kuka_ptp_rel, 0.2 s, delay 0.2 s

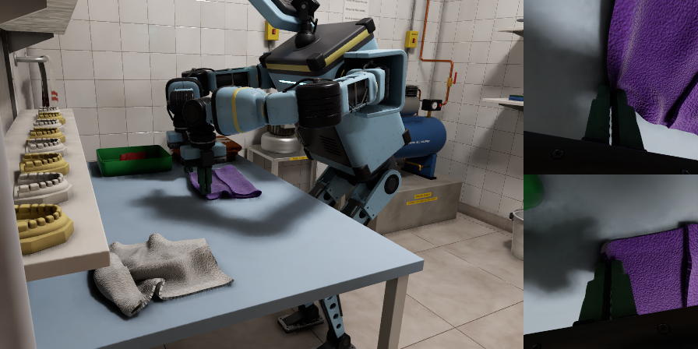R joints 115 17 -94 86 87 -85 -15, 522 -44 788, -6 0 -100, -99 10 6, 4. L joints 116 34 -94 92 -94 84 -35, 543 170 787, -4 1 -100, -100 6 4, 5. Torso joints 338. Base. Camera 885 1126 1129, -45 -85 -28, -89 46 3

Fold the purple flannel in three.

R: PTP_REL {A1 1.05, A2 1.08, A3 0.20, A4 4.39, A5 -1.48, A6 -0.16, A7 3.38}
R: GRIP(0.0)
L: PTP_REL {A1 0.87, A2 1.93, A3 0.27, A4 4.75, A5 -1.50, A6 -0.16, A7 2.92}
L: GRIP(6.5)
